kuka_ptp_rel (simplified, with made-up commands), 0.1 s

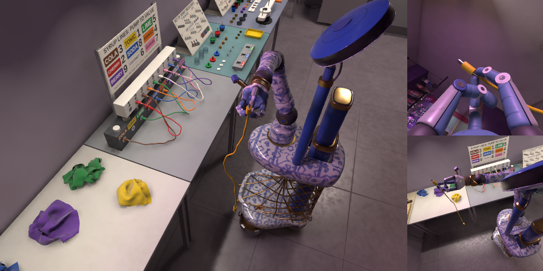R joints 7 21 106 81 135 -1 24, 145 569 1547, -7 97 23, -1 23 -97, 16, tips 0 28 100, 10 4 147, -9 4 147. Torso joints 497. Base. Camera 9 1226 2169, 27 -62 -74, -92 -39 -1

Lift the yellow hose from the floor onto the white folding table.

GRIP(1.7)
